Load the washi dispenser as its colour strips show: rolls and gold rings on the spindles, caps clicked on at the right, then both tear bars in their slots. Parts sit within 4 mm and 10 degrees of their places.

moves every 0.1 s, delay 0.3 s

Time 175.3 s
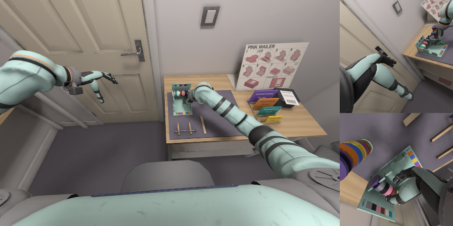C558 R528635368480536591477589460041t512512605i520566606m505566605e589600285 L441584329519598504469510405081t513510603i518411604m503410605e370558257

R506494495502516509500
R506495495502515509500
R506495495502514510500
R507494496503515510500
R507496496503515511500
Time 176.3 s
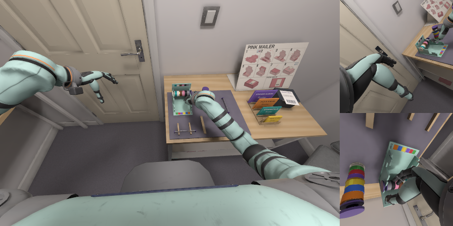C558 R536630364522530593431572493041t512512605i520566606m505566605e584612271 L441584329519598504469510405081t513510603i518411604m503410605e370558258

R506499497503511513500e489510484
R506499497504511514500
R506499497504511514500
R506500496503510514500
R507500496503510514500
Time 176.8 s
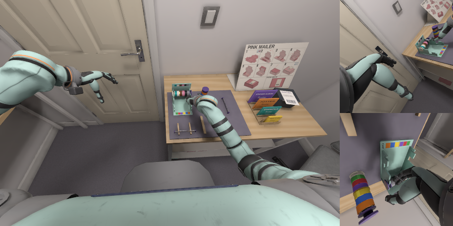C558 R539630362535533588416553514041t512512605i520566606m505566605e580617263 L441584329519598504469510405081t513510603i518411604m503410605e370558258

R508500496503510514500
R509501496504509515500
R511501496504509515500e503502487
R513501495503508515500e507501488
R513502495503506513500e505501488
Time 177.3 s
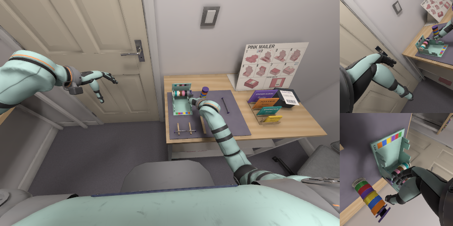C558 R543631361542538582410526534041t512512605i520566606m505566605e575621254 L441584329519598504469510405081t513510603i518411604m503410605e370558258

R512503496502504511500e503501490
R510503500501503507500e502500495
R508503504501502504500e503499502
R505502505e503499504
Re501500503
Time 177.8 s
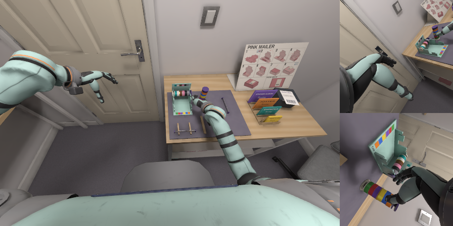C558 R549633359541545579411502545041t512512605i520566606m505566605e576622247 L441584329519598504469510405081t513510603i518411604m503410605e370558258

R501499500
hold
hold
hold
Re509497503
Re525491509
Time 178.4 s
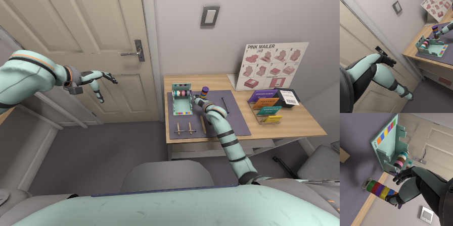C558 R551634360541545579411500546041t512512605i520566606m505566605e577622248 L441584329519598504469510405081t513510603i518411604m503410605e370558258

Re535486514
Re537483518
Re535480520
Re532477521
Re530474523
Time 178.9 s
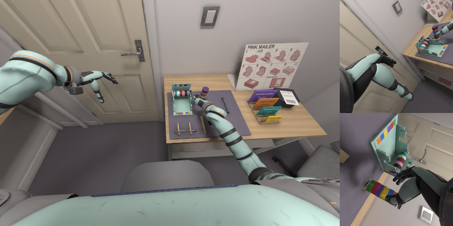C558 R551634360541545579411500546041t512512605i520566606m505566605e586618251 L441584329519598504469510405081t513510603i518411604m503410605e370558258

Re523477520
hold
hold
hold
R503502506t500498500i500502500m500502500
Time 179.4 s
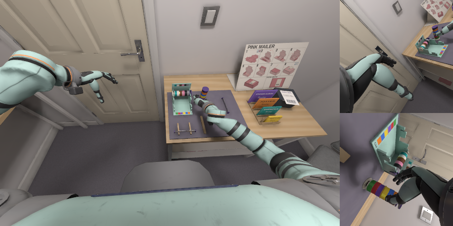C558 R551634360541545579411500546041t512512605i520566606m505566605e603607262 L441584329519598504469510405081t513510603i518411604m503410605e370558258

R507506513t500494500i500506500m500506500
R509508516m500506500
R509509516
R507507512
R505504508
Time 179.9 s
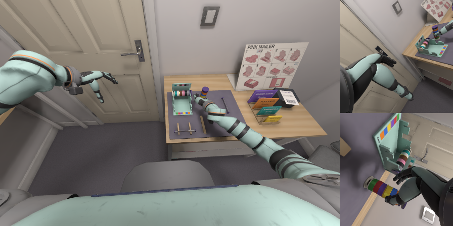C558 R553636364541545579411500546048t512509605i520570606m505570605e603605264 L441584329519598504469510405081t513510603i518411604m503410605e370558258

R503501504
hold
hold
hold
hold
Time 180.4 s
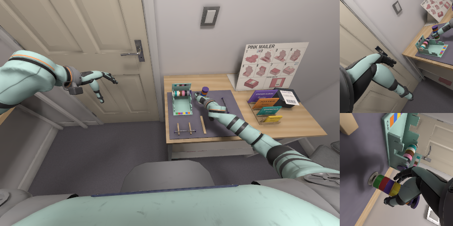C558 R556639370541545579411500546053t512507605i520572606m505572605e602605267 L441584329519598504469510405081t513510603i518411604m503410605e370558258

hold
R499499499
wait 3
R501498499t500505500i500496500m500495500
R501497499
R500498499t500505500i500496500m500495500
R500499500t500505500i500496500m500495500
R500500500i500495500m500495500
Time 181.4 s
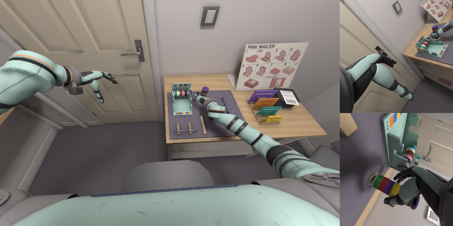C558 R555639370541545579411500546052t512507605i520571606m505571605e601605267 L441584329519598504469510405081t513510603i518411604m503410605e370558258

Rt500504500i500495500m500495500
Rt500504500i500494500m500495500
R501498499t500504500i500494500m500495500
R501497499t500499500i500494500m500499500
R500496499t501505499i500497499m500497499
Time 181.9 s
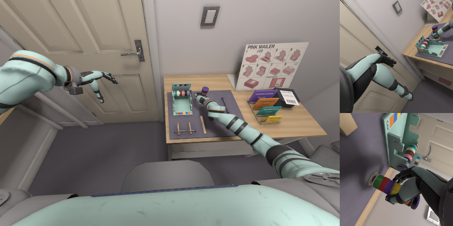C558 R555640370541545579411500546037t512514605i520564606m505563605e601605268 L441584329519598504469510405081t513510603i518411604m503410605e370558258

R499490498499500501500t501517496i499493498m500493497
R498484497499501503500t502527493i498490497m500489496
R496481495497502506500t502528492i498487497m500488496
R493480492495504510500i498486496m499487495
R490478491494505513500
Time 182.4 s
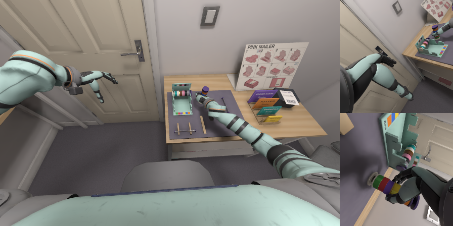C558 R555638370541546579411500546032t513515604i520560605m505560605e602604268 L441584329519598504469510405081t513510603i518411604m503410605e370558258

R489477491493506514500
R489479492493507514500t502527492m500487496
R490482493493507515500
R490485494493506515500e495502503
R490488495493506515500e494503504
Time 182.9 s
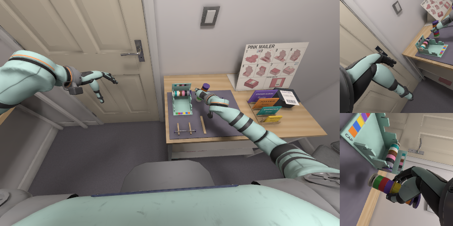C558 R551628366536561571417487554030t513517604i520560605m504559605e603603269 L441584329519598504469510405081t513510603i518411604m503410605e370558258

R491491497493507515500e491505502
R491493497494507515500
R491495498494506515500
R491497498493506515500
R492499498493506515500
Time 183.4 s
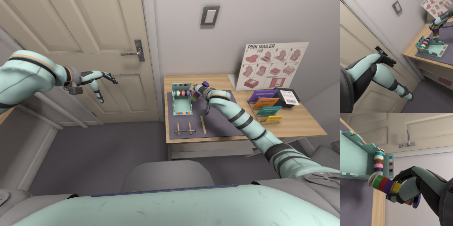C558 R545621363524579557430473567030t513517604i520560605m505559605e600605270 L441584329519598504469510405081t513510603i518411604m503410605e370558258

R492500498493506515500
R492501498493507514500
R492502498493507514500
R491503498493506515500
R491503498493506515500
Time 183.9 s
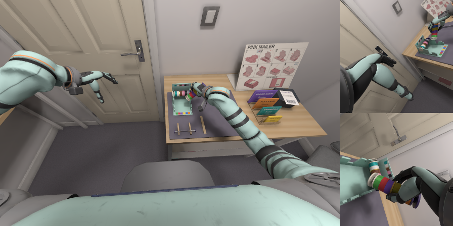C558 R539621362505590544448465578030t513517604i520560605m505559605e594609270 L441584329519598504469510405081t513510603i518411604m503410605e370558258

R491504498493506515500
R490504498493507515500
R489503498494507515500
R489504497494506515500
R488505497493506514500
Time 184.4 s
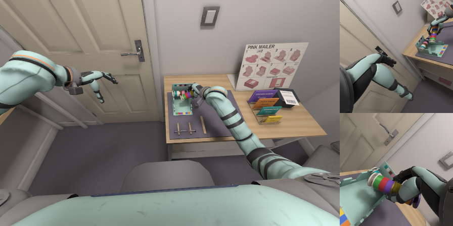C558 R533624361483593531469465588030t512517604i520560605m505559605e587613268 L441584329519598504469510405081t513510603i518411604m503410605e370558258

R488504497493506513500
R490504498495505511500
R492504498496504509500
R496506498498502505500
R499508498500501502500
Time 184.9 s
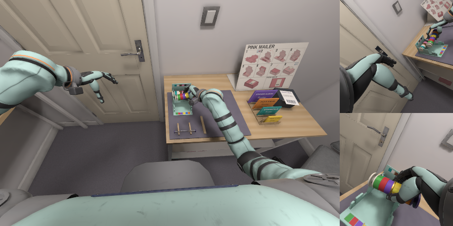C558 R525627360461589523490471595030t512517604i520559605m505559605e579616266 L441584329519598504469510405081t513510603i518411604m503410605e370558258

R500506499500500501500
hold
R501498499
hold
hold
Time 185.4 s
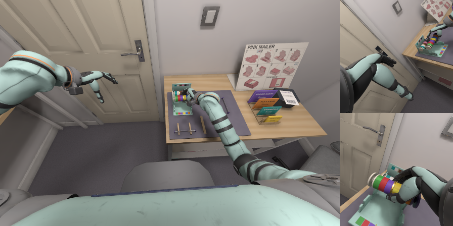C558 R523631360454586521496474596030t512517604i520559605m505559605e576618264 L441584329519598504469510405081t513510603i518411604m503410605e370558258

hold
R501502500500499503500
R502505500500499506500
R503507500499499506500
R502508500500499505500
